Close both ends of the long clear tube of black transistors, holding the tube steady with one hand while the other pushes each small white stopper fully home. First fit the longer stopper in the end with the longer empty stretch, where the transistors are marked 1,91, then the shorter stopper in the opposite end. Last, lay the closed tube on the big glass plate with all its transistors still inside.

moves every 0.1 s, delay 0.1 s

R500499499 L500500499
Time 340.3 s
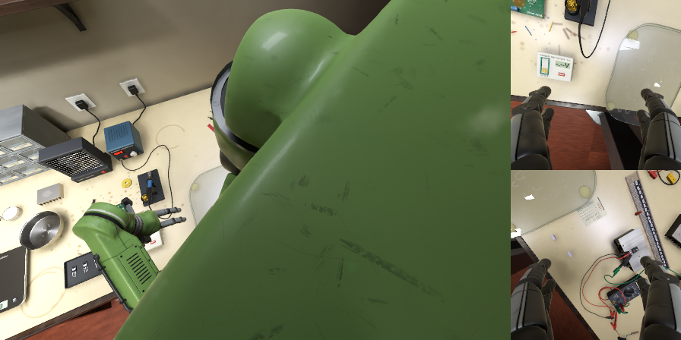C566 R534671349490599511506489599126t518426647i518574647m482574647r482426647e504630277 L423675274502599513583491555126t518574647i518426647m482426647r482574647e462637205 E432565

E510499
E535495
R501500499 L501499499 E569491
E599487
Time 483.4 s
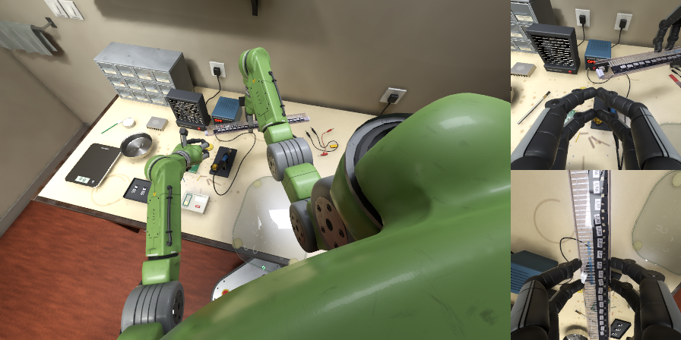C561 R497660389497600500518500402037t518473645i518526645m482527646r482474645e521613317 L448660362511561578599499487000t518506646i518493646m482494645r482507646e450632236 E468560

hold
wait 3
L500500498
hold
hold
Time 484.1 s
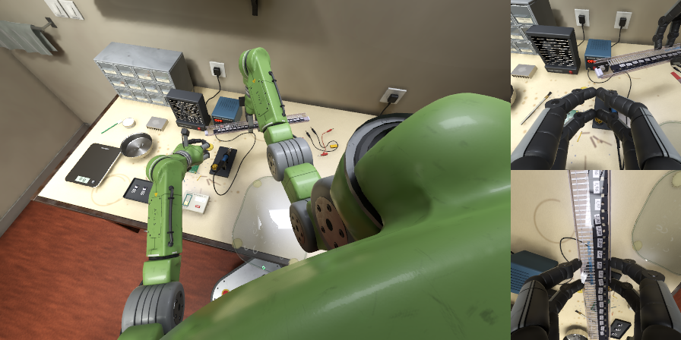C561 R497660389497600500518500402037t518473645i518526645m482527646r482474645e521613317 L448661362511561578599500487000t518506646i518493646m482494645r482507646e450632236 E468560

hold
L491495497
R500499496 L482490493t500499499i500503499m500502499r500497499
R498502487500497500500 L472485485502499500500t500515505i500487505m500486505r500513505
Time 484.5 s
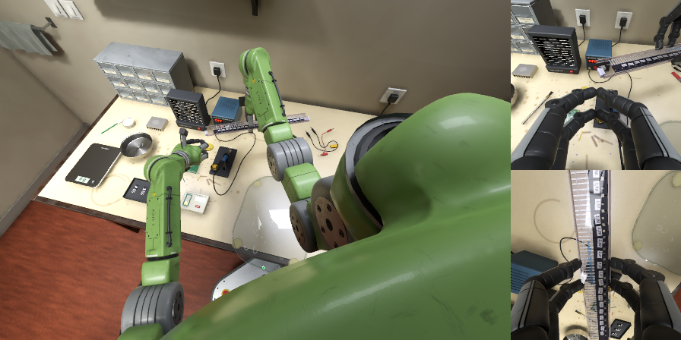C561 R497660389497600500518500402037t518473645i518526645m482527646r482474645e521613317 L445660361511561578599500487000t518506646i518493646m482494645r482507646e450632236 E468560

R496506475500494499500 L466483476504497500500t500543507i500455507m500454507r500545507
R495509461500491499500 L462481470505496499500t500561501i500435500m500434501r500565501
R495513451500488500500 L461481468506496499500t500553495i500445495m500444496r500555496
R494515448500487500500 L463481469506497500500m500468493
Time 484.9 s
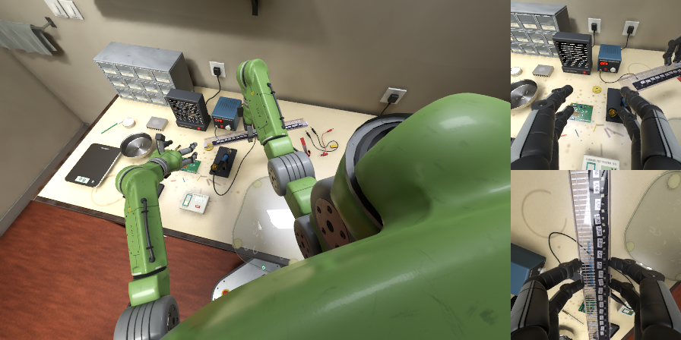C561 R495664375498600500530500405037t518473645i518526645m482527646r482474645e523619304 L430652350508556583600499491111t518564650i518437651m482436651r482564651e449632226 E468560

R494516448500487500500 L465483472506497500500m500489496
R494516449500487499500 L472486479504497500500r500503498
R495517449499487499500 L481491485503498500500
R498519450499488500500 L490494492t500499500
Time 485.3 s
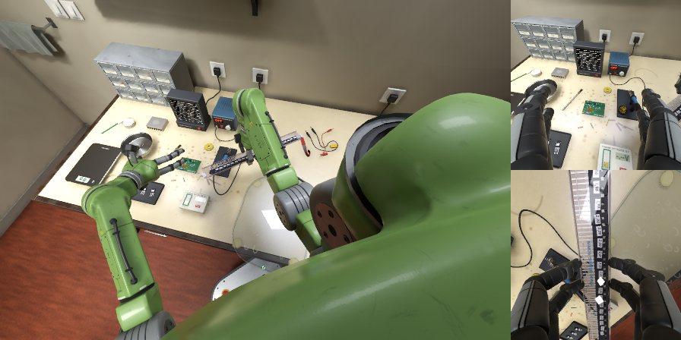C561 R493670357498600500545501411037t518473645i518526645m482527646r482474645e526624291 L418646342505551586600500494126t518575647i518425647m482425647r482575647e450632221 E468560

R504521450499490500500 Li500501500m500501500r500499500
R512524453499493500500 L500499499500499500500
R518526457499495500500
R523527459499496500500
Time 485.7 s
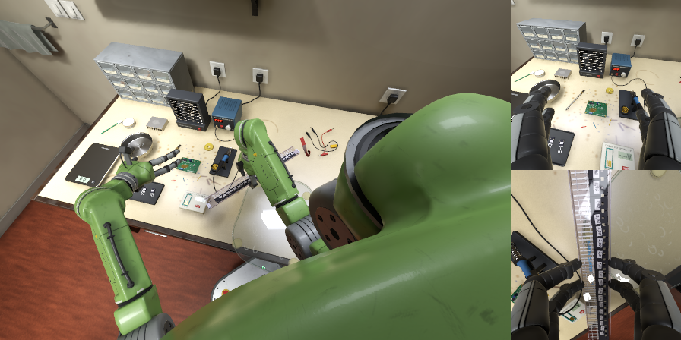C561 R496679337498600499556500417037t518473645i518526645m482527646r482474645e533629273 L417645340504550586600500495126t518574647i518426647m482426647r482574647e450632220 E468560

R524527460500496500500
R524528460500497500500
R524528461500497499500
R522527464499497499500
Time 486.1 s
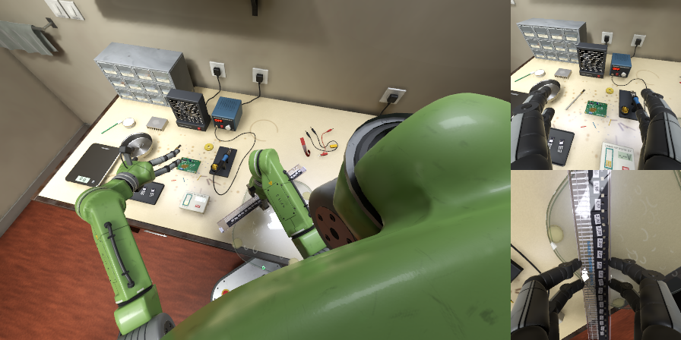C561 R507693319499600499561500421037t518473645i518526645m482527646r482474645e545632252 L417645340504550586600500495126t518574647i518426647m482426647r482573647e450632220 E468560

R519525468499497500500
R515522476500498500500
R511519483
R506515491
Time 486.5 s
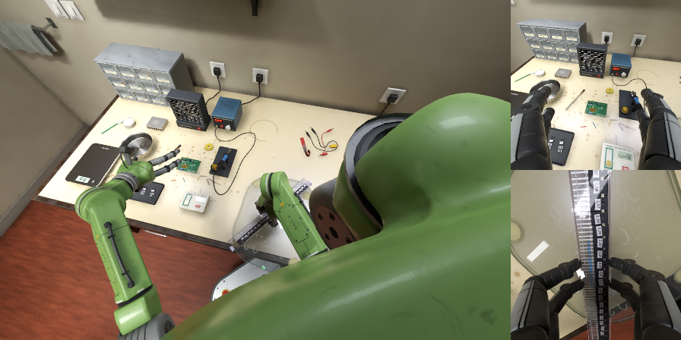C561 R513702310499600499563500423037t518473645i518526645m482527646r482474645e549631243 L417645341504550587600500495126t518574647i518426647m482426647r482573647e450632221 E468560

R504511495
R502508497
R502507497
R502508498
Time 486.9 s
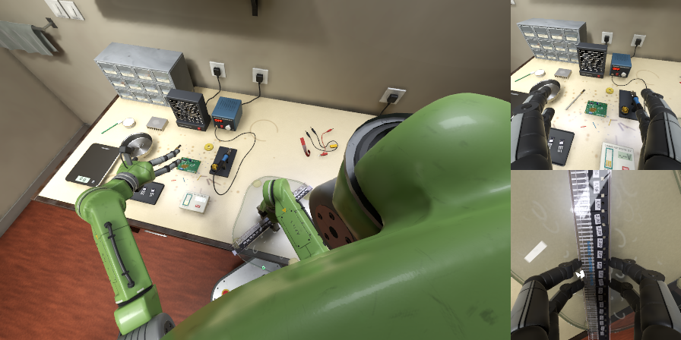C561 R515707307499600499563500423037t518473645i518526645m482527646r482474645e550632240 L417645340504550586600500495126t518574647i518426647m482426647r482573647e450632220 E468560

R502507498
R501504498
hold
hold
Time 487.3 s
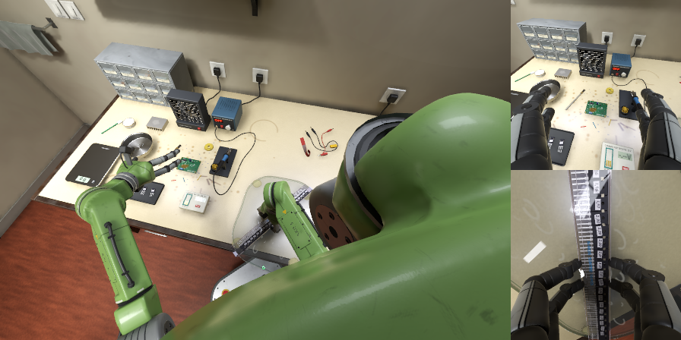C561 R516709307499600499563500423037t518473645i518526645m482527646r482474645e550632240 L417645340504550586600500495126t518574647i518426647m482426647r482573647e450632220 E468560

hold
hold
L501500500
hold
hold
L500499500
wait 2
R500501500
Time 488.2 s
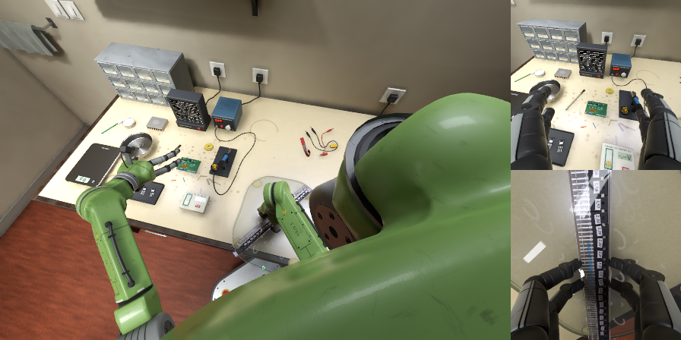C561 R516709307499600499563500423037t518473645i518526645m482527646r482474645e550632240 L417645341504550587600500495126t518574647i518426647m482426647r482573647e450632221 E468560

hold
R500502500e500505499 Le500499500
R500503500e500505499
Re500504498
hold
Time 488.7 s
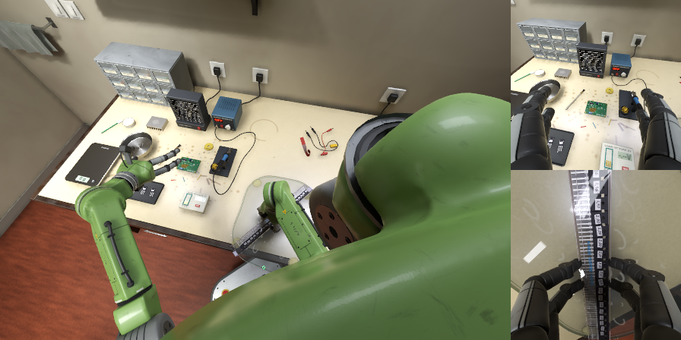C561 R515709307499600499563500423037t518473645i518526645m482527646r482474645e550633240 L417645341504550587600500495126t518574647i518426647m482426647r482573647e450631221 E468560

R501503499
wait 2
R501502499
R501501499t501529488i500461481m500460480r500540480
Rt500510497i500485496m500485496r500515496
Rt500499500i500500501m500500501r500500501
Rt500499500i500501500m500501500r500499500
R501501499t500499500i500501500m500501500r500499500
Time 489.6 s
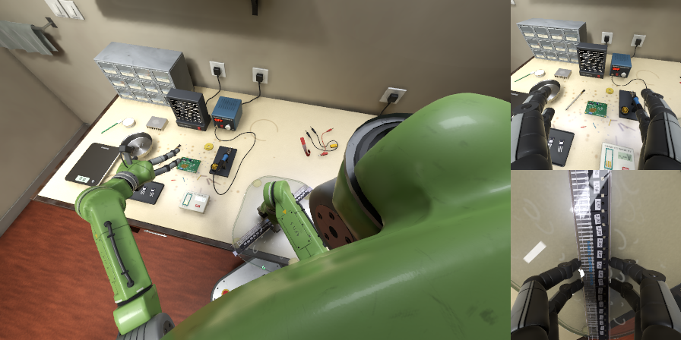C561 R516708307499600499563500423040t518471645i518527646m482528646r482472646e550633240 L417645341504550587600500495126t518574647i518426647m482426647r482573647e450631221 E468560

Rt500499500i500502500m500502500r500499500
Rt500495500i500507500m500506500r500494500
Rt500492500i500510500m500509500r500492500
Rt500494501i500511501m500510501r500491501
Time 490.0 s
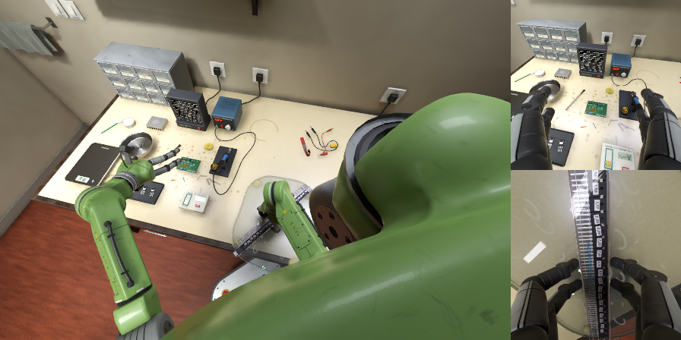C561 R516708307499600499563500423045t518468646i518529646m482530646r482470646e550633240 L417645341504550587600500495126t518574647i518426647m482426647r482573647e450631221 E468560

Rt500498501i500509501m500508501r500492501
R500499499i500507501m500506501r500494501
R500489499
R500475501i500501501m500501500
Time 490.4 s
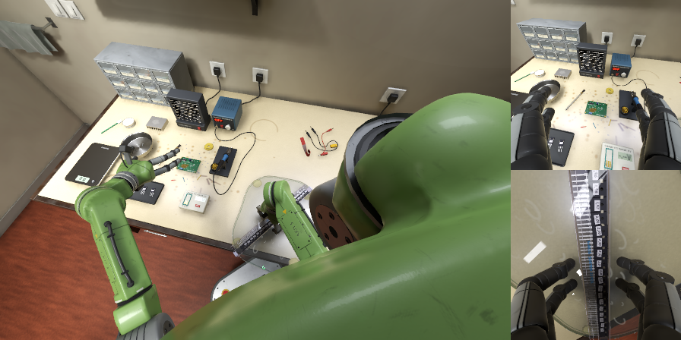C561 R516708307499600499563500423062t518463647i518541646m482540647r482460647e550632240 L417645341504550587600500495126t518574647i518426647m482426647r482573647e450631221 E468560

R495464510i500497500m500497500r500502500
R489459521t501495500i500501500m500501500r500499500
R484461532t501489500i500506500m500507500r500493500
R481466538t500485500i500513500m500513500r500487500
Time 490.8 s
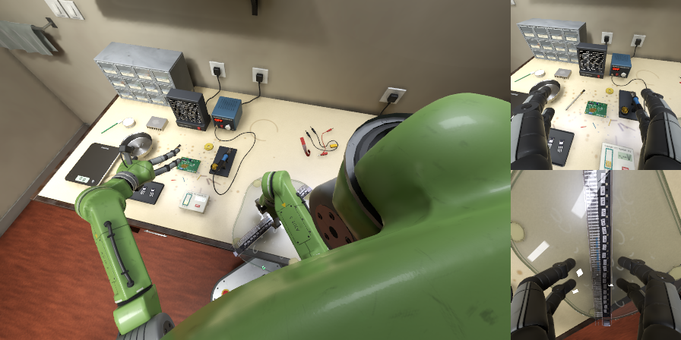C561 R513695311499600499563500423062t518462647i518540647m482540647r482460647e549631243 L417645341504550587600500495126t518574647i518426647m482426647r482573647e450631221 E468560

R479468540t500483500i500516500m500517500r500483500
R480469539t500483500i500518500m500518500r500482500
R484473532t500482499i500518499m500519499r500482499
R488480523t500483499i500517499m500517499r500483499
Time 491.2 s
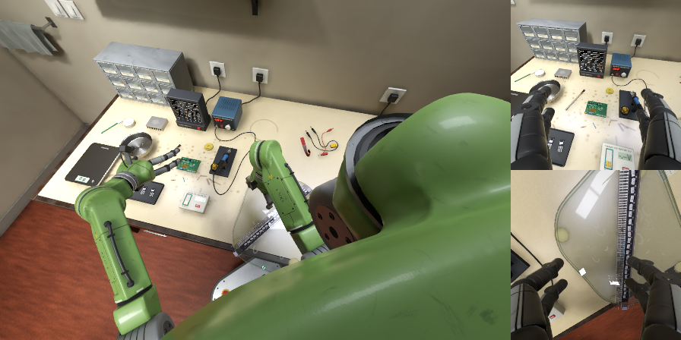C561 R505681327499600499563500423099t518442647i518557647m482557647r482443647e540631260 L417645341504550586600500495126t518574647i518426647m482426647r482573647e450631220 E468560

R494489512
Rt500495500i500506500
hold
hold
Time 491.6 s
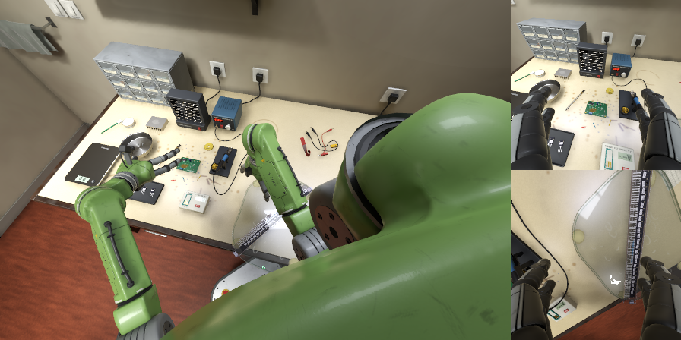C561 R502676333499600499563500423126t519426646i518574646m482574646r482426646e537629267 L417645341504550586600500495126t518574647i518426647m482426647r482573647e450631220 E468560

hold
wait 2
R500501500
hold
hold
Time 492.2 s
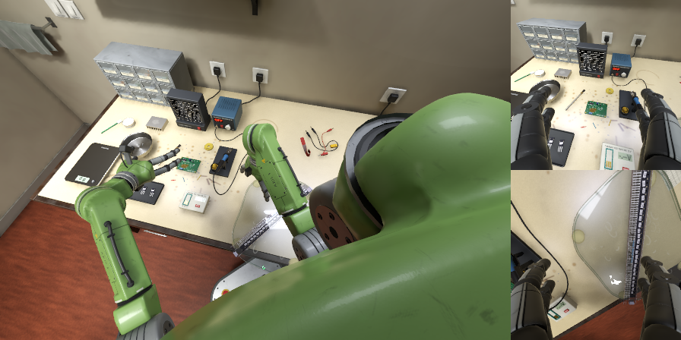C561 R502676333499600499563500423126t519426646i518574647m482574646r482426646e537629267 L417645341504550586600500495126t518574647i518426647m482426647r482573647e450631220 E468560

R501499499
hold
hold
hold
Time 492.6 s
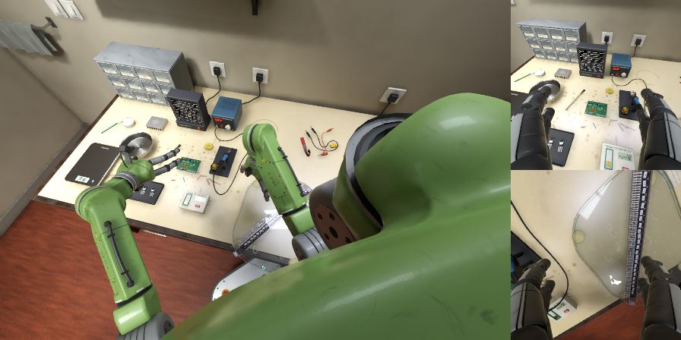C561 R502676334499600499563500423126t519426646i518574647m482574646r482426646e537629267 L417645341504550586600500495126t518574647i518426647m482426647r482573647e450631220 E468560

hold
hold
hold
